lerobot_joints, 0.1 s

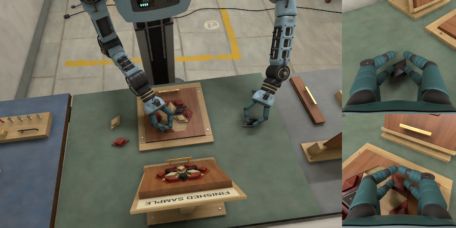R joints -4 1 -18 109 5 -50 84, 528 -67 868, 75 32 -58, 39 -92 0, 0, tips 19 -10 128, 19 5 127, -19 18 131, -19 -18 131. L joints 87 55 -134 76 28 24 145, 587 286 853, 58 -58 -57, -71 -70 0, 16, tips 19 16 131, 19 -16 131, -19 -19 132, -19 19 131. Torso joints 735. Base. Camera 910 -106 1653, -48 8 -87, 23 97 -4
{"right_j1.pos": -4.4, "right_j2.pos": 1.3, "right_j3.pos": -18.4, "right_j4.pos": 109.1, "right_j5.pos": 4.9, "right_j6.pos": -50.3, "right_j7.pos": 83.8, "right_grip.pos": 0, "right_thumb_x.pos": 18.6, "right_thumb_y.pos": -9.9, "right_thumb_z.pos": 128.5, "right_index_x.pos": 18.6, "right_index_y.pos": 5.1, "right_index_z.pos": 126.8, "right_middle_x.pos": -18.6, "right_middle_y.pos": 17.6, "right_middle_z.pos": 131.2, "right_ring_x.pos": -18.6, "right_ring_y.pos": -18.3, "right_ring_z.pos": 130.9, "left_j1.pos": 86.9, "left_j2.pos": 54.9, "left_j3.pos": -134.4, "left_j4.pos": 75.8, "left_j5.pos": 28.2, "left_j6.pos": 24.3, "left_j7.pos": 145.1, "left_grip.pos": 14, "left_thumb_x.pos": 18.6, "left_thumb_y.pos": 16.2, "left_thumb_z.pos": 131.0, "left_index_x.pos": 18.6, "left_index_y.pos": -15.8, "left_index_z.pos": 131.3, "left_middle_x.pos": -18.6, "left_middle_y.pos": -18.7, "left_middle_z.pos": 131.8, "left_ring_x.pos": -18.6, "left_ring_y.pos": 18.6, "left_ring_z.pos": 131.4, "t1.pos": 735.1, "forward.pos": 0.0, "left.pos": 0.0, "turn_left.pos": 0.0}

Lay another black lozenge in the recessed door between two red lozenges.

{"right_j1.pos": -4.3, "right_j2.pos": 1.3, "right_j3.pos": -18.4, "right_j4.pos": 108.9, "right_j5.pos": 4.9, "right_j6.pos": -50.2, "right_j7.pos": 83.8, "right_grip.pos": 0, "right_thumb_x.pos": 18.6, "right_thumb_y.pos": -9.5, "right_thumb_z.pos": 128.4, "right_index_x.pos": 18.6, "right_index_y.pos": 5.3, "right_index_z.pos": 126.9, "right_middle_x.pos": -18.6, "right_middle_y.pos": 5.2, "right_middle_z.pos": 126.4, "right_ring_x.pos": -18.6, "right_ring_y.pos": -5.7, "right_ring_z.pos": 126.1, "left_j1.pos": 86.6, "left_j2.pos": 54.7, "left_j3.pos": -134.3, "left_j4.pos": 75.5, "left_j5.pos": 28.3, "left_j6.pos": 24.3, "left_j7.pos": 145.1, "left_grip.pos": 8, "left_thumb_x.pos": 18.6, "left_thumb_y.pos": 13.2, "left_thumb_z.pos": 129.0, "left_index_x.pos": 18.6, "left_index_y.pos": -8.8, "left_index_z.pos": 128.4, "left_middle_x.pos": -18.6, "left_middle_y.pos": -9.7, "left_middle_z.pos": 127.8, "left_ring_x.pos": -18.6, "left_ring_y.pos": 10.6, "left_ring_z.pos": 128.4, "t1.pos": 734.9, "forward.pos": 0.1, "left.pos": 0.1, "turn_left.pos": 0.0}
